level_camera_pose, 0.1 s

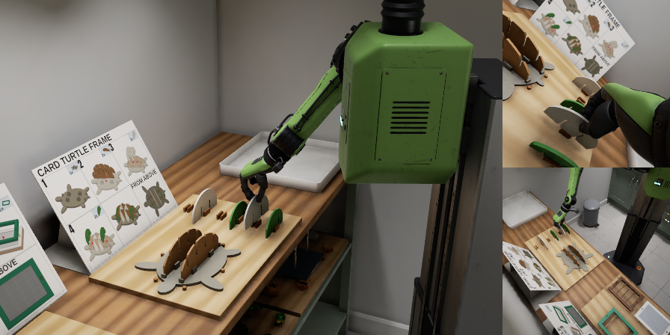R 12 764 1548, 8 99 15, -91 1 41, 1, tips 15 38 124, 24 55 126, 7 53 125, -10 43 56. Base. Camera 872, 0 40 92, 100 0 0
R503691637508599515409501541001t500500500i500500500m500500500r500500500 B500500500

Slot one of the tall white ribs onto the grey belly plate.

R498689629505599514404501528000t501510496i498496498m499494497r500499500
